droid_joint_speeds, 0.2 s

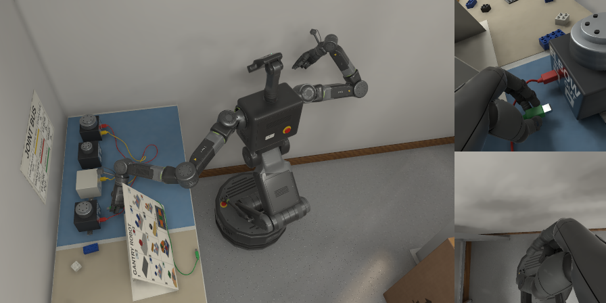R joints 137 106 -76 134 -47 100 -80, 197 -285 316, -6 84 -54, 72 -34 -61, 18, tips 15 24 124, 15 70 126, 6 43 74, -10 40 66, -21 39 60. L joints 109 124 -106 76 -139 87 -50, -14 850 38, 12 37 -92, 96 -26 2, 11, tips 16 -33 124, 24 -59 126, 6 -60 124, -10 -43 56, -22 -42 51. Torso joints 278. Base. Camera -1028 829 1652, 52 -31 -79, -47 -88 3

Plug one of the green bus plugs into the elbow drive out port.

[0.00, 0.01, -0.01, 0.01, -0.01, -0.01, -0.01, 0.82, 0.000, 0.000, 0.000, 0.000, 0.000, 0.000, 0.000, 0.000, 0.000, 0.000, 0.000, 0.000, 0.000, 0.000, 0.000, 0.10, -0.13, -0.15, -0.22, -0.23, -0.12, -0.04, 1.00, 0.000, 0.000, 0.000, 0.000, 0.000, 0.000, 0.000, 0.000, 0.000, 0.000, 0.000, 0.000, 0.000, 0.000, 0.000, 0.003, 0.000, 0.000, 0.00]
